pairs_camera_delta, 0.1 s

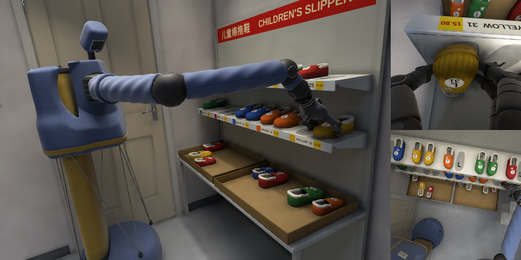R 567 -1 1040, 66 59 46, -43 -21 88, 79, tips 0 -54 176, 15 47 178, -15 48 178. Base. Camera 729, -9 -96 -26

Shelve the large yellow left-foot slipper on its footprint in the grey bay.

position x=+4 y=+3 z=+3 rotation rx=-0.2 ry=+0.2 rz=-0.3 grip=-15 thumb thumb_x=+0 thumb_y=+19 thumb_z=-2 index index_x=+0 index_y=-16 index_z=-2 middle middle_x=+0 middle_y=-16 middle_z=-2 | base forward=+0 left=+0 turn_left=+0.0
